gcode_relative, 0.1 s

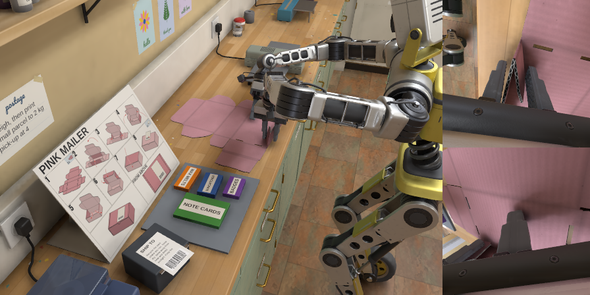R 536 -17 17, 1 63 -78, 10 -77 -63, 0. L 434 96 29, 0 0 -100, 100 -2 0, 28. Base. Camera 132 1244 862, 31 -74 -60, -92 -39 0

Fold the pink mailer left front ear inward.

T2 G91 G1 X0.0 Y0.0 Z0.0 A0.0 B0.0 C0.0 S27.8
